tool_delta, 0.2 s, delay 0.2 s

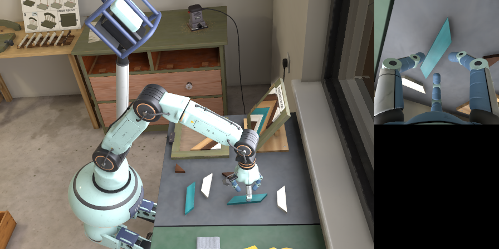R 91 1184 962, -1 100 0, -1 0 100, 52, tips 0 -34 146, 30 17 147, -29 17 147. Base. Camera 1226, -7 65 76, 99 11 0

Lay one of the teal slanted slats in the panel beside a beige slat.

R501501517500500500501t500500500i500500500m500500500 B500500500
